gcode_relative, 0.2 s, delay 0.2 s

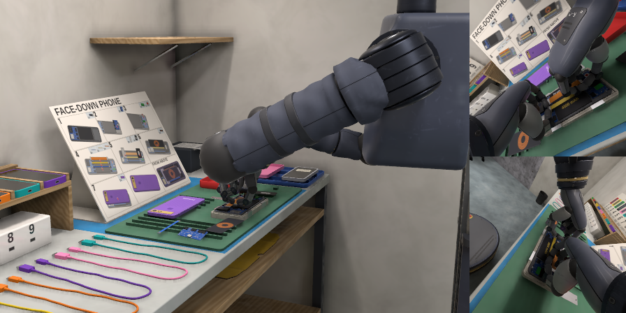R 430 -234 871, 1 7 -100, 14 99 7, 0, tips 17 40 105, 20 51 107, 7 44 68, -10 42 60, -22 40 55. L 439 -140 879, 7 -1 -100, -99 14 -8, 0, tips 17 -37 107, 18 -56 108, 7 -45 61, -10 -43 55, -22 -42 50. Base. Camera 54 1215 1291, 27 -94 -20, -96 -27 0

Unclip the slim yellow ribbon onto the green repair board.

T1 G91 G1 X0.0 Y0.0 Z0.0 A0.0 B0.0 C0.0 S0.5
T2 G91 G1 X0.0 Y0.3 Z-1.9
